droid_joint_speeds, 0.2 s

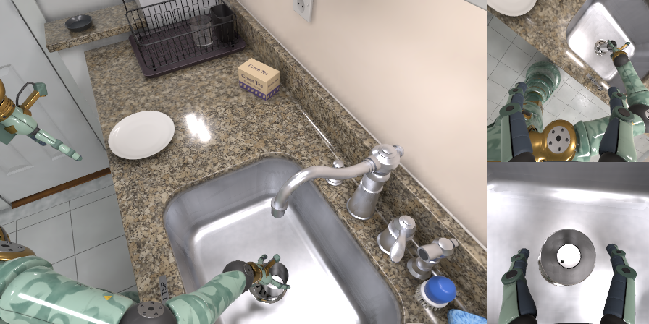R joints 33 92 -75 85 -140 18 -13, 308 -562 111, 48 -35 -80, -58 -82 1, 83, tips 0 -48 97, 0 47 97. L joints 147 -13 -82 71 -51 90 -7, 240 -196 538, 19 -17 -97, -16 -98 14, 83, tips 0 50 96, 0 -49 97. Torso joints 358. Camera 42 -625 913, 56 26 -78, 35 -93 -6

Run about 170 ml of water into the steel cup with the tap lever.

[0.05, 0.35, 0.12, 0.34, -0.23, 0.17, -0.23, 0.25, 0.000, 0.020, 0.000, 0.000, -0.010, 0.003, 0.00, 0.00, 0.00, 0.00, 0.00, 0.00, 0.00, 0.00, 0.000, 0.000, 0.000, 0.000, 0.000, 0.000, 0.000]
